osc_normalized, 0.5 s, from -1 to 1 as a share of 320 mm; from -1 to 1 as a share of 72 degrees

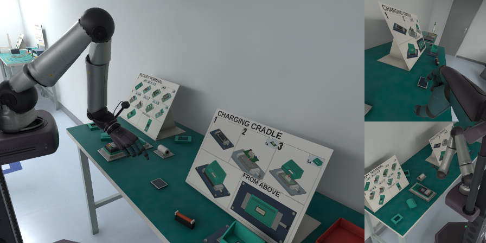R 422 -125 87, 45 -15 -88, 7 -98 21, 42, tips 15 8 124, 15 86 126, 6 44 74, -10 40 66, -21 39 59. Base. Camera 93 -976 583, 48 80 -37, 86 -51 0

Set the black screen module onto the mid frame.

[0.054, -0.234, -0.145, 0.112, 0.310, 0.005, 0.12, 0.000, 0.000, 0.000, 0.000, 0.000, 0.000, 0.000, 0.000, 0.000, 0.000, 0.000, 0.000, 0.000, 0.000, 0.000, 0.000, 0.000, 0.000]
